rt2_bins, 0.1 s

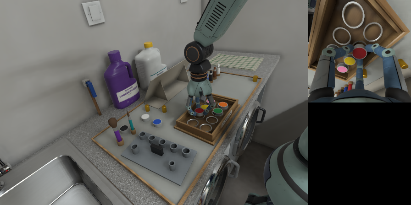R 354 -23 52, -1 0 -100, 99 11 -1, 33, tips 0 -25 146, 21 12 146, -21 12 146. Base. Camera 96 469 475, 61 -58 -55, -75 -65 -15

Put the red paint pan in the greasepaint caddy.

0 128 128 125 128 128 128 222 128 128 128 128 128 128 128 128 128 128 128 128
